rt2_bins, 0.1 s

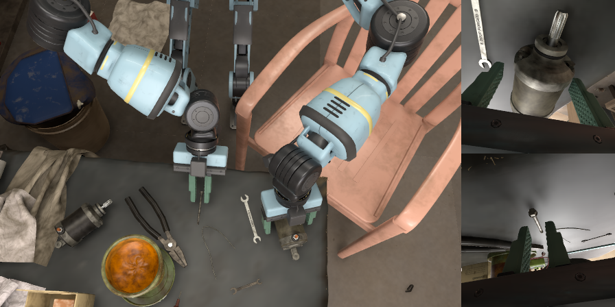R 637 60 768, 64 0 -76, 0 100 0, 20. L 680 260 773, 25 8 -97, -31 95 0, 84. Camera 863 156 1601, -37 -4 -93, -10 100 -1

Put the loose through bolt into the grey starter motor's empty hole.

0 128 128 127 128 128 128 209 128 128 127 128 128 128 60
